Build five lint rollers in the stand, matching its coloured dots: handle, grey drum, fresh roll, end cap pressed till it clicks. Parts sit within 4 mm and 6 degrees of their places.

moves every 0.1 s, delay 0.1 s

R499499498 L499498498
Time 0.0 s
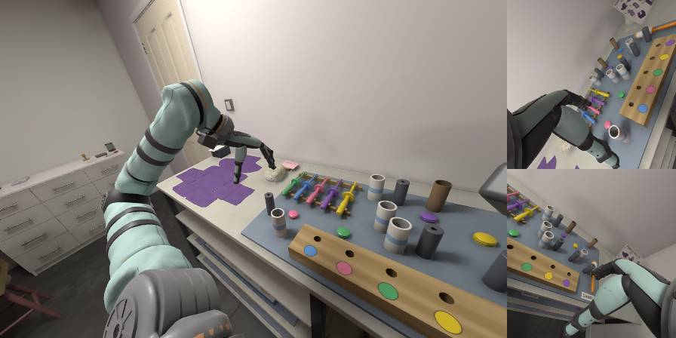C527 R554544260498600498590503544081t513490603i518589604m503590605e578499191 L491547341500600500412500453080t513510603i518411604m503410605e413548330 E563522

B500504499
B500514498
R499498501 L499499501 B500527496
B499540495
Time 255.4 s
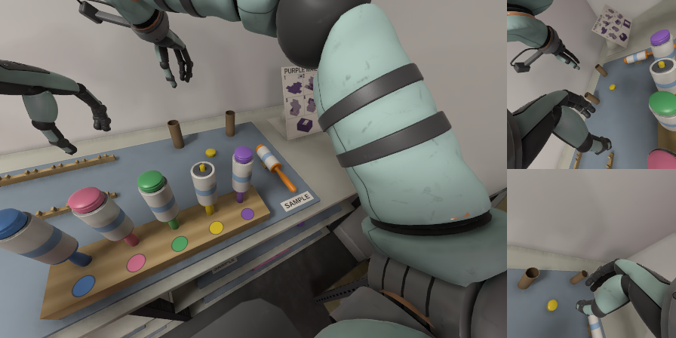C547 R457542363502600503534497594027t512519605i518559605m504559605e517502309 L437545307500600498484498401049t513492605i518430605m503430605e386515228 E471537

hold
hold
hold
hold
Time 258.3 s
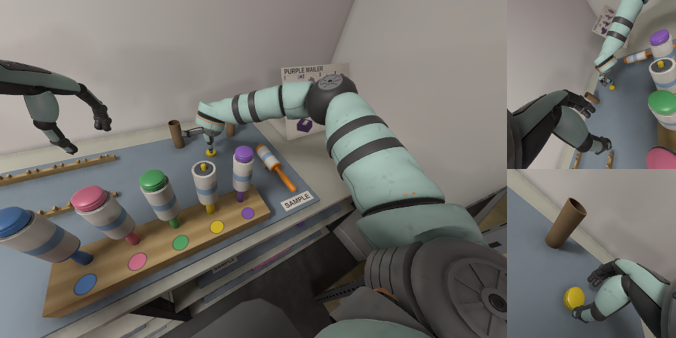C546 R468604377500600500476500597048t512509605i518569605m504570605e540532330 L437545307500600498484498401049t513492605i518430605m503430605e386515229 E471537

R499514500500501500500
R500516499
R501513499t500504500i500497500m500497500
R501508499t500509500i500491500m500492500
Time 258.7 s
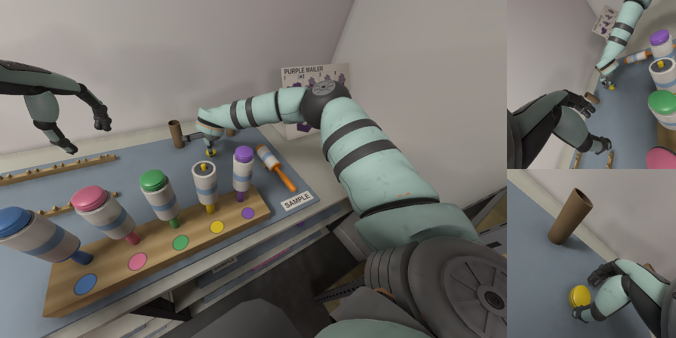C546 R468609377500600500477500597048t512509605i518569605m504570605e539535330 L437545307500600498484498401049t513492605i518430605m503430605e386515229 E471537

R500502499t500505500i500494500m500494500
Rt501505499m500499500
Rt501506499i500497500m500499500
hold
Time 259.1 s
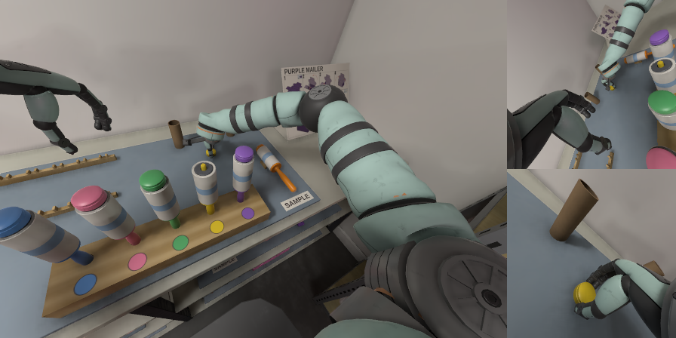C546 R468612377500600500477500597036t512515605i518563605m504564605e538536331 L437545307500600498484498401049t513492605i518430605m503430605e386515229 E471537

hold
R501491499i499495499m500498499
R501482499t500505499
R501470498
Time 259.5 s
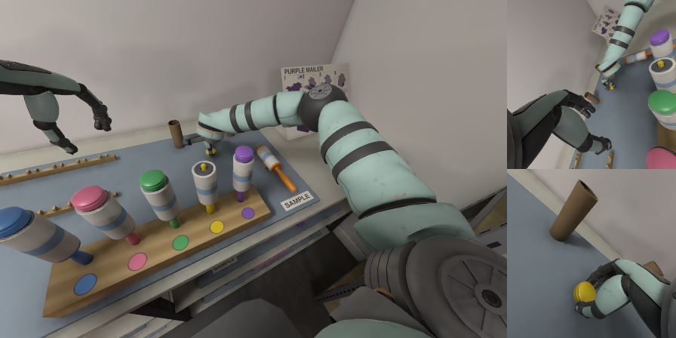C546 R468610377500600500477500597034t513517604i518563605m504563605e538536330 L437545307500600498484498401049t513492605i518430605m503430605e386515229 E471537

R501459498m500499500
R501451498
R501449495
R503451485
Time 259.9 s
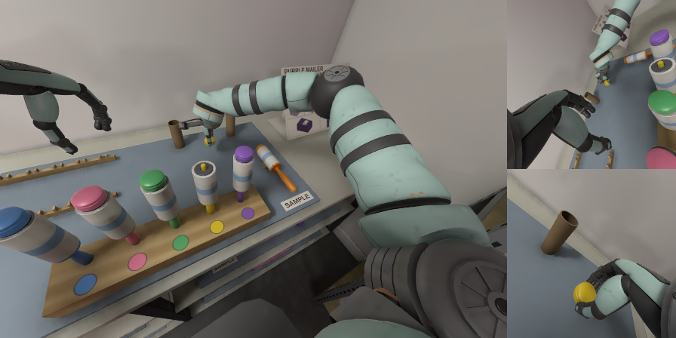C546 R468594377500600500477500597033t513517604i517562605m504563605e541526329 L437545307500600498484498401049t513492605i518430605m503430605e386515229 E471537

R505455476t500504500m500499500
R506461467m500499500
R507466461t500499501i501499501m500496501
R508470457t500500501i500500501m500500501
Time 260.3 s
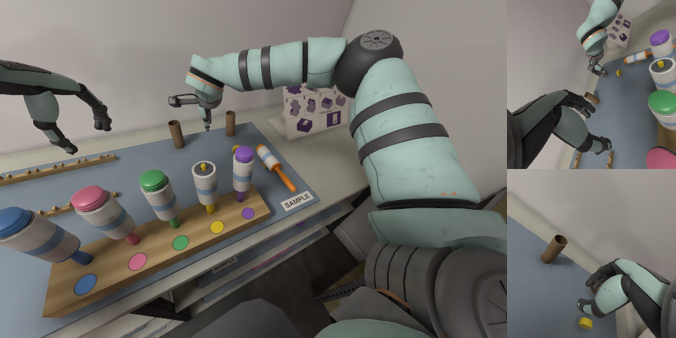C546 R470575367500600500477500597025t513522604i517558604m504562605e547514325 L437545307500600498484498401049t513492605i518430605m503430605e386515229 E471537

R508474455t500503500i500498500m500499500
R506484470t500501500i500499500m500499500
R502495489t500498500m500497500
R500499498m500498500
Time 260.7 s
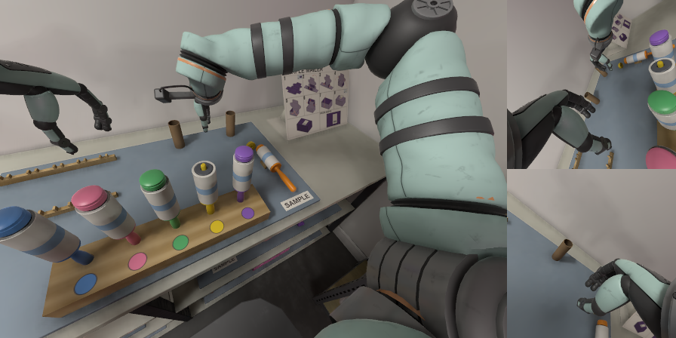C546 R473565351500600501477499597023t513523604i517557605m504560605e552505321 L437545307500600498484498401049t513492605i518430605m503430605e386515230 E471537

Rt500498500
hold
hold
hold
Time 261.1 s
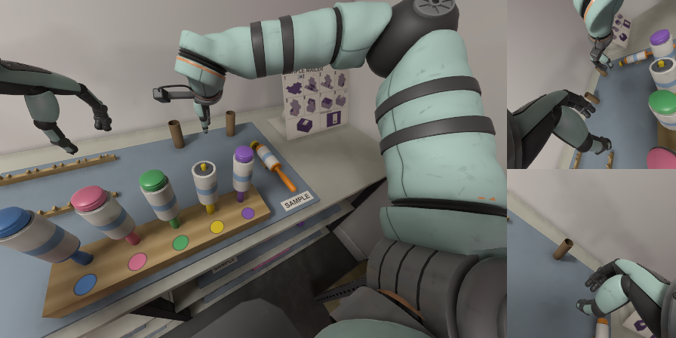C546 R473565350500600500477500597024t513521604i518557605m504558605e552505321 L437545307500600498484498401049t513492605i518430605m503430605e386515229 E471537

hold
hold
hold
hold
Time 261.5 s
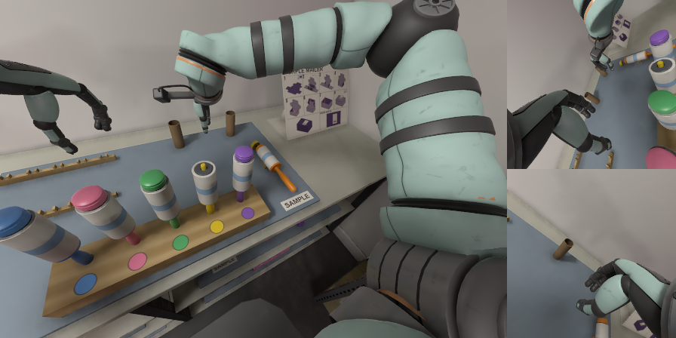C546 R473565351500600500477500597024t513521604i518557605m504558605e552505321 L437545307500600498484498401049t513492605i518430605m503430605e386515229 E471537

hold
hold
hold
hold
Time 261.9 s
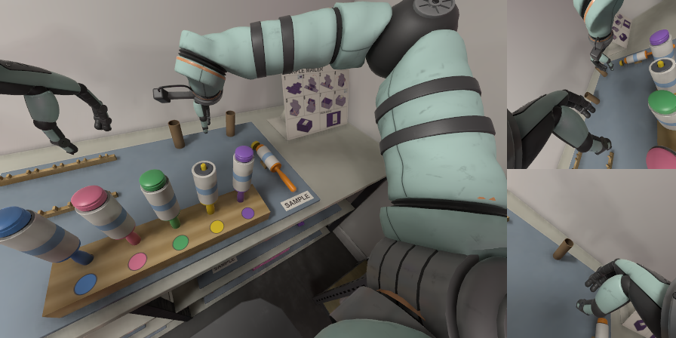C546 R473565350500600500477500597024t513521604i518557605m504558605e552505321 L437545307500600498484498401049t513492605i518430605m503430605e386515229 E471537

hold
hold
R504501502500503500500t500497500i500503500m500503500
R508504506500506499500t500492500i500509500m500508500
R512508511500510499500t500488500i500513500m500512500
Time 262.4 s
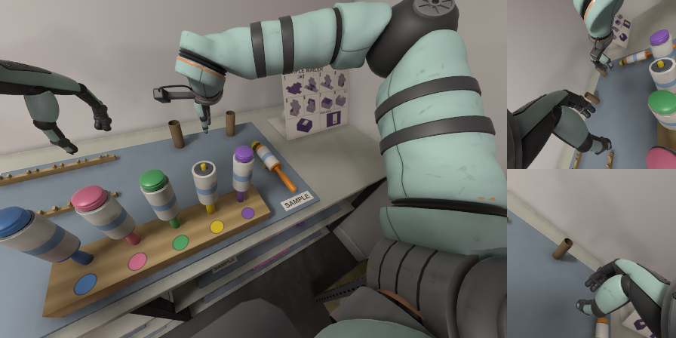C546 R473565351500600500479500598025t513520604i518558605m504559605e552505321 L437545307500600498484498401049t513492605i518430605m503430605e386515229 E471537

R516511515499514498500
R520513519499516498500
R521515520500517498500
R521516520500518497500
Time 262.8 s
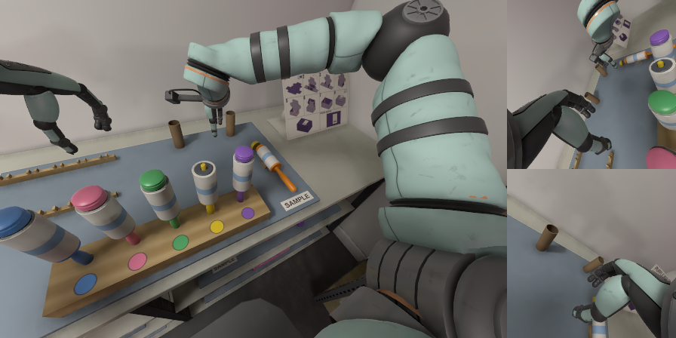C546 R480570358502600498498502600048t513509604i518570605m504570605e552507322 L437545307500600498484498401049t513492605i518430605m503430605e386515229 E471537

R521515520500518497500
R521515521499517498500
R522515521499517498500
R522515520500518498500
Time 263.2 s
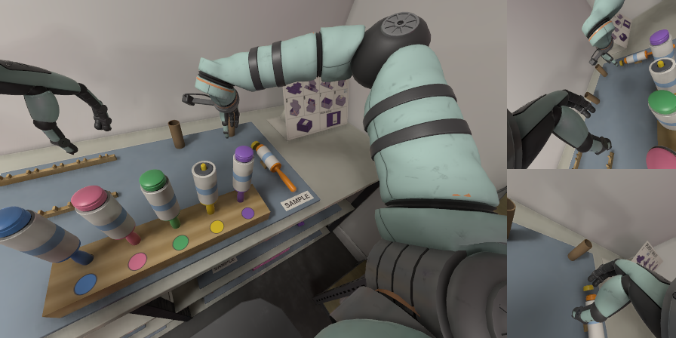C546 R489578368505600496525503597049t513508604i518571605m504570605e550511324 L437545307500600498484498401049t513492605i518430605m503430605e386515229 E471537

R521515520500518497500
R521515520500517497500
R521515520500517498500
R521516520500518498500
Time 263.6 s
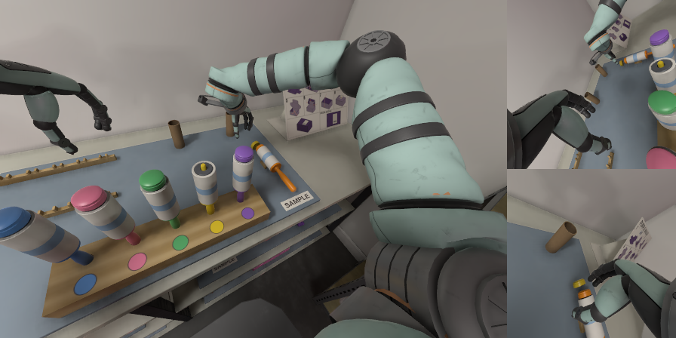C546 R499586377508599493551502586049t513508604i518571605m504570605e547516326 L437545307500600498484498401049t513492605i518430605m503430605e386515229 E471537

R521516520500517497500
R520517519500516497500
R518517517500515498500
R513515512500510499500
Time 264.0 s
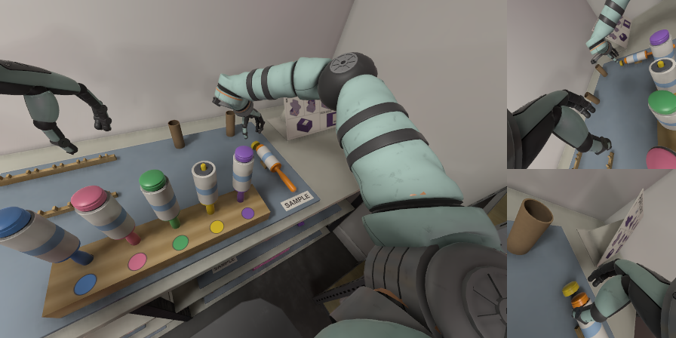C546 R508594386509599489572501570049t513508604i518571605m504570605e542524328 L437545307500600498484498401049t513492605i518430605m503430605e386515229 E471537

R508512506500506499500
R504506501
hold
hold
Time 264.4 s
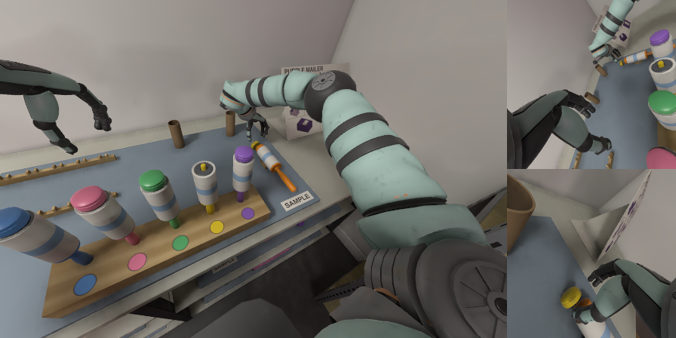C546 R512600390509599488579500561049t513508604i518571605m504570605e539530329 L437545307500600498484498401049t513492605i518430605m503430605e386515229 E471537

hold
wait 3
R500498499
hold
R500498498
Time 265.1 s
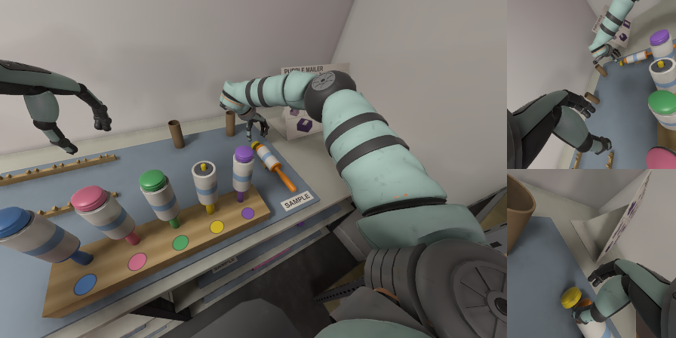C546 R511599390509599488579500561049t513508604i518571605m504570605e539530329 L437545307500600498484498401049t513492605i518430605m503430605e386515229 E471537

hold
hold
hold
R501505499
R501512500500501501500
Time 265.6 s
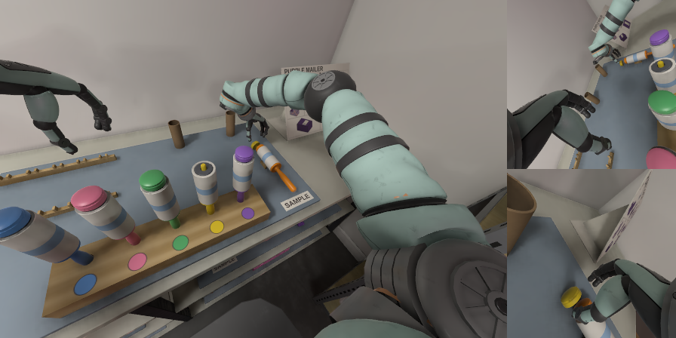C546 R511599390509599488579500561049t513508604i518571605m504570605e538530329 L437545307500600498484498401049t513492605i518430605m503430605e386515229 E471537

R500516500
R500517499
R501513498
R501510498501500500500
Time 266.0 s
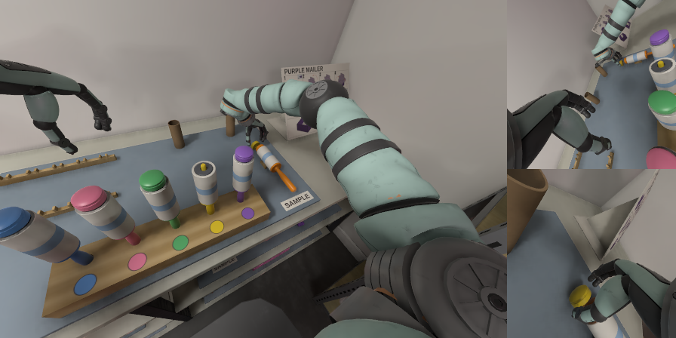C546 R511607390509599488580501561049t513508604i518571605m504570605e537535330 L437545307500600498484498401049t513492605i518430605m503430605e386515229 E471537

R500505498
hold
hold
Rt500504500i500497500m500497500
R501498499t500509500i500492500m500492500
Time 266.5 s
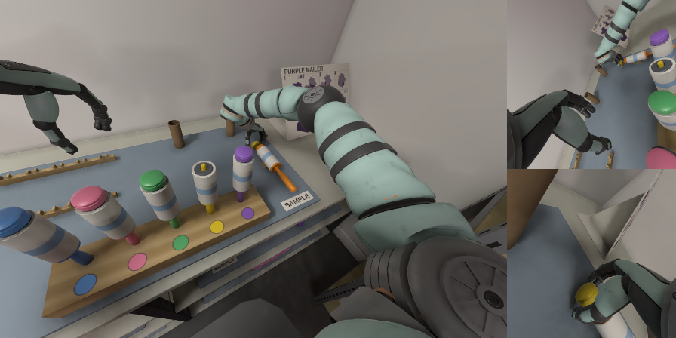C546 R511610390509599488580500561049t513508604i518571605m504570605e537537330 L437545307500600498484498401049t513492605i518430605m503430605e386515229 E471537

Rt500512500i500488500m500488500
Rt500503500i500498500m500499500
Rt500507499i500496499m500499499
Rt501511498i500494499m500498499
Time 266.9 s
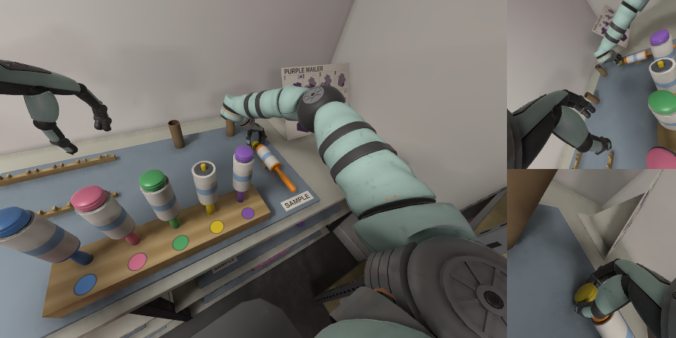C546 R511610390509599488580500561035t513516605i518564605m504563606e537537330 L437545307500600498484498401049t513492605i518430605m503430605e386515229 E471537

Rt501510498
Rt501510498i500492499m500496499
Rm500496499
hold
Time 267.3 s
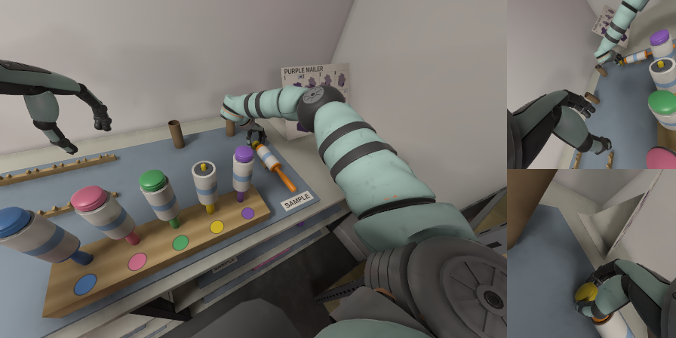C546 R511610390509599488580500561032t513518604i518563605m503563605e537537330 L437545307500600498484498401049t513492605i518430605m503430605e386515229 E471537

hold
R501491498
R500485498
R499484498501499502500
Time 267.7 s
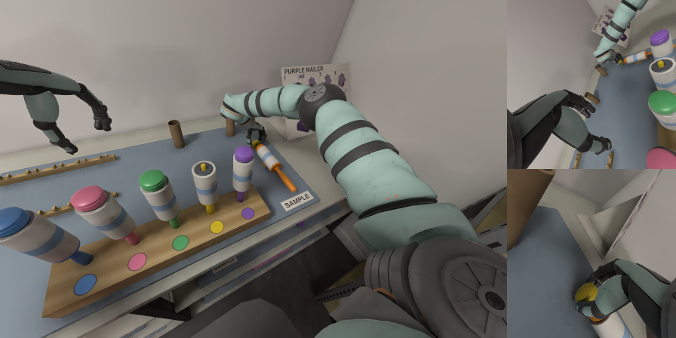C546 R511608390509599488580500561032t513518604i518563605m503562605e537536330 L437545307500600498484498401049t513492605i518430605m503430605e386515229 E471537

R497486498501496504500
R495492496502493506500
R492497495504491508500
R490499494505489510500
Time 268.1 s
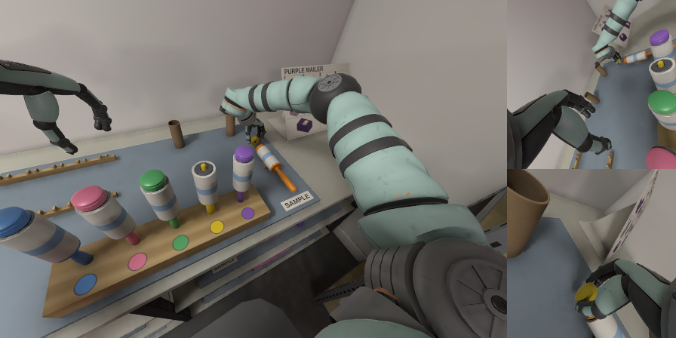C546 R509604390502600492575504567032t513518604i518563605m503562605e542531330 L437545307500600498484498401049t513492605i518430605m503430605e386515229 E471537

R489499494505488511500
R489499494504488512500
R489499494505488512500
R489499494505487512500
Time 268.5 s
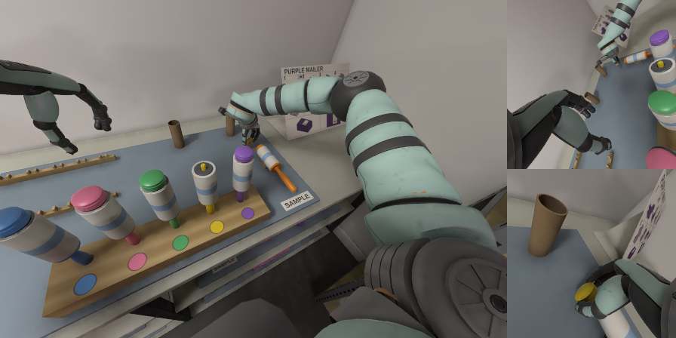C546 R503604388486599498560510579032t513518604i518563605m503562605e552529330 L437545307500600498484498401049t513492605i518430605m503430605e386515229 E471537

R489499494505487511500
R489499494505487511500
R489500494505488512500
R489500495505488512500
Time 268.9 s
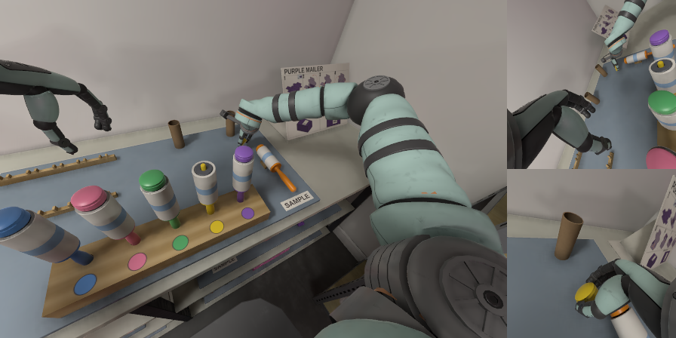C546 R498604386470595501541512590032t513518604i518563605m503562605e561530330 L437545307500600498484498401049t513492605i518430605m503430605e386515229 E471537

R489500495505487512500
R489500494505487512500
R489500494505487512500
R489499495505488512500
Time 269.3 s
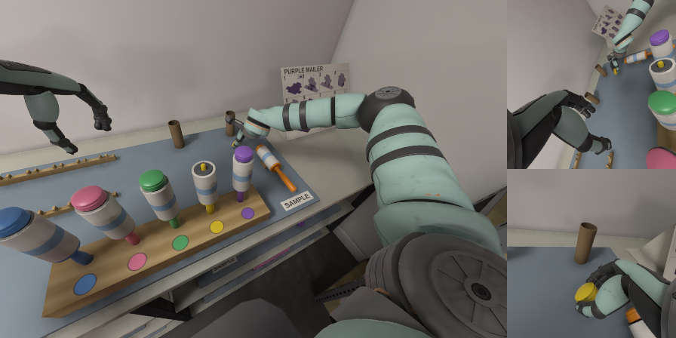C546 R492605384453588501520510597032t513518604i518563605m503562605e569534329 L437545307500600498484498401049t513492605i518430605m503430605e386515229 E471537

R488500495505488511500
R489500495504488511500
R490500495504488511500
R492503497504491508500
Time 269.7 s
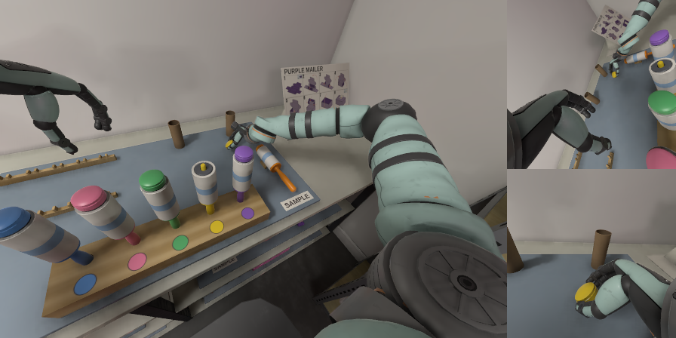C546 R486605382439579496501505600032t513518604i518563605m503562605e573539328 L437545307500600498484498401049t513492605i518430605m503430605e386515229 E471537

R495507497503494506500
R497511497
R499512498500499502500
R499506499500499501500
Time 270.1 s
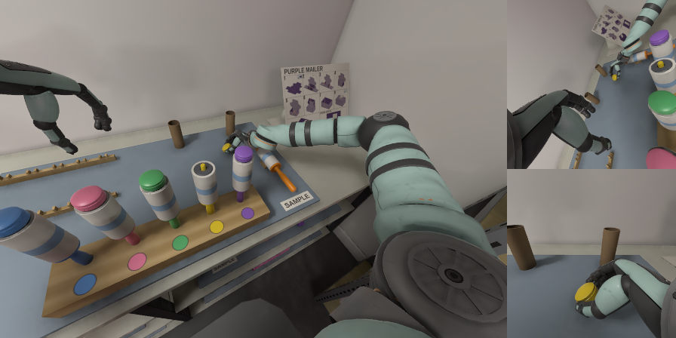C546 R484609381434574494492502600032t513518604i518563605m503562605e575546328 L437545307500600498484498401049t513492605i518430605m503430605e386515229 E471537

R500501499
hold
hold
Rt501508499i499494499m500498500
